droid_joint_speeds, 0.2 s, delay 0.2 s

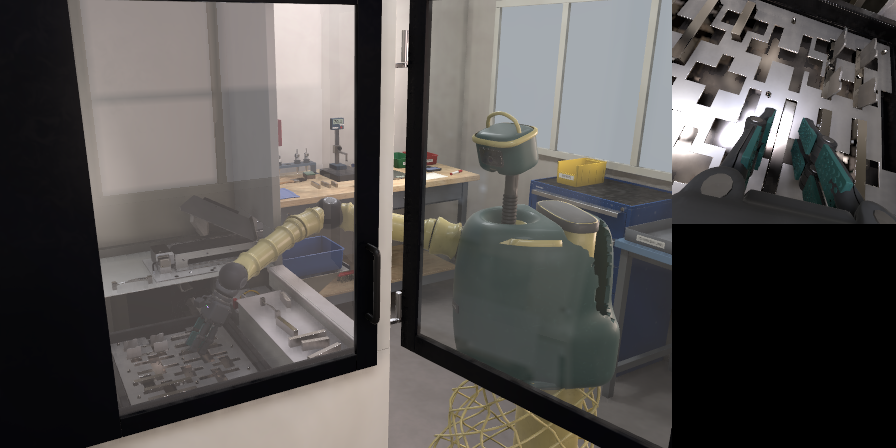R joints 102 23 70 77 84 50 38, 995 -3 80, 50 21 -84, 37 -93 -1, 33. Torso joints 543. Base. Camera 750 1699 961, -10 -95 -29, -99 11 -1

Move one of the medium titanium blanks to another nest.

[0.00, 0.00, 0.00, 0.00, 0.00, 0.00, 0.00, 1.00, 0.000, 0.000, 0.000, 0.00]
